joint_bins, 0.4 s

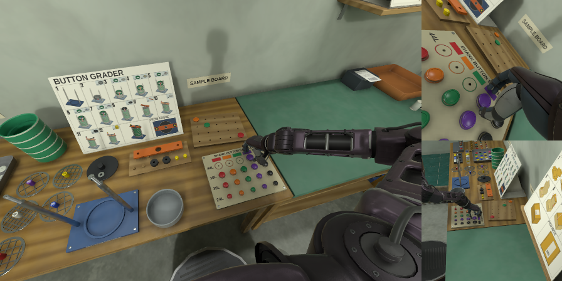R joints 69 80 -104 116 36 -33 55, 420 -304 30, 0 0 -100, 98 19 0, 36, tips 13 15 104, 20 63 105, 5 63 106, -9 35 53, -19 34 47. Torso joints 667. Base. Head -20 51. Camera 122 -29 583, 59 -21 -78, -34 -94 0

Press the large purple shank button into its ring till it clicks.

130 116 130 113 139 129 120 112 128 128 128 128 128 128 128 128 128 128 127 129 128 128 129 128 128 128 128 128 128
